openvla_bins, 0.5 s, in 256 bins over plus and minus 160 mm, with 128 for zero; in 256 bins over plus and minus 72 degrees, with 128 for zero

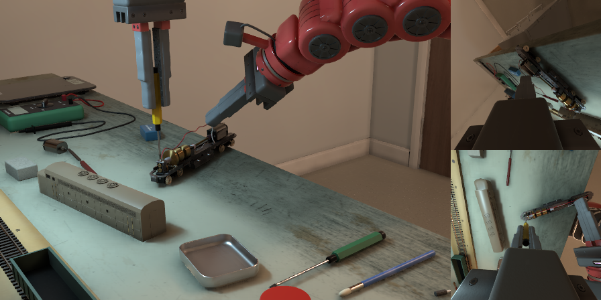R -89 -67 731, 3 95 32, 80 -21 55, 10. L -17 -50 865, -60 45 66, 3 84 -55, 0. Camera 1140, -3 -95 -32

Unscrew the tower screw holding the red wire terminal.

128 128 128 127 85 113 2 128 128 128 128 128 128 1
